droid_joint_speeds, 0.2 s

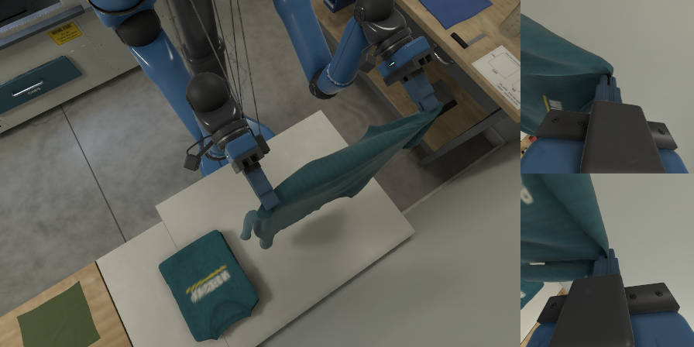R joints -5 54 124 -6 -104 -90, 660 -186 733, 96 -1 -28, 28 0 96, 3. L joints -4 55 123 -3 -104 90, 665 191 735, 96 -1 -28, 28 0 96, 2. Torso joints 818. Base. Camera 742 -258 1243, -25 16 -95, 53 85 0

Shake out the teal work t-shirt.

[-0.01, 0.63, -0.30, -0.02, 0.22, -0.06, 1.00, 0.02, 0.62, -0.28, 0.02, 0.22, -0.03, 1.00, -0.008, 0.000, 0.000, 0.00]
